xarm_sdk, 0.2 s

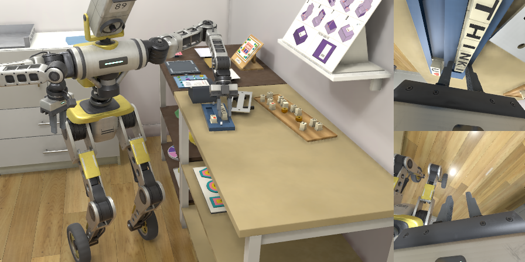R 270 -282 103, -12 -6 -99, 47 -88 0, 30. L 344 374 34, 42 -20 -88, 43 90 0, 30. Base. Camera 1723 -636 792, -76 48 -44, 53 85 1
right.set_servo_cartesian([270.1, -282.4, 102.8, -179.8, 7.6, 28.3])
right.set_gripper_position(231)
left.set_servo_cartesian([343.8, 374.4, 33.5, -179.8, 28.1, 154.8])
left.set_gripper_position(231)
base.move(0.0, 0.0, 0.0)

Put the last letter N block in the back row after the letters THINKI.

left.set_servo_cartesian([343.7, 376.6, 49.6, -179.7, 27.6, 154.8])
